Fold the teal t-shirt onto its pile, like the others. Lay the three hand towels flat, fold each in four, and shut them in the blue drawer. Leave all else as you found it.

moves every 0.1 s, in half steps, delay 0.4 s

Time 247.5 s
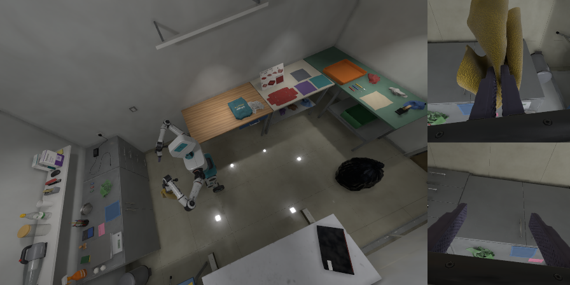C561 R262872402453587482537500407100e301824490 L312860303460588476552500415008e391826269

B570500500
B569500500
B567500500
B565500500
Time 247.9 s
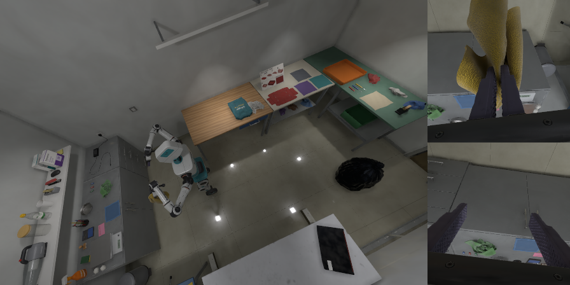C561 R232872390453587482537500407100e271824478 L281860291460588476552500415008e360826257

B563500500
B561500500
B559500500
B556500500
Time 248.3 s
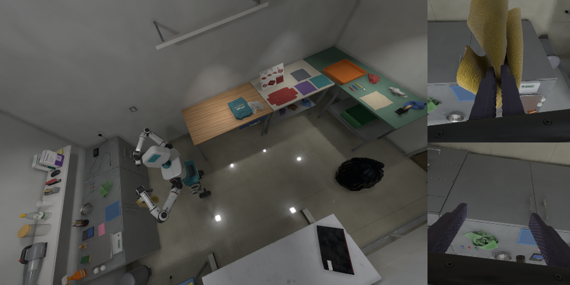C561 R200872378453587482537500407100e235824465 L250860279460588476552500415008e325826244

B553500499
B550500499
B547500500
B543500500
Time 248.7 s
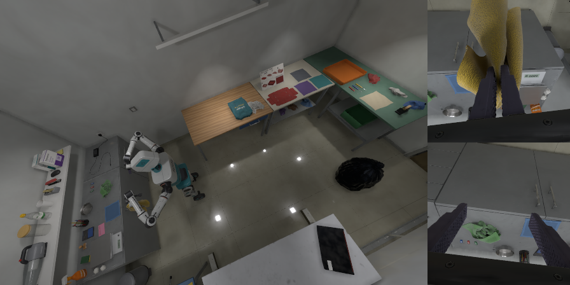C561 R179872370453587482537500407100e217824458 L228860271460588476552500415008e306826237

B540500500
B536500500
B533500500
B529500500
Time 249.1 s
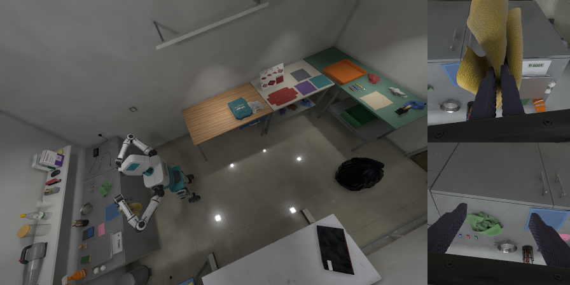C561 R159872362453587482536500407100e196824450 L208860263460588476552500415008e285826229

B525500500
B521500500
B518500500
B514500500
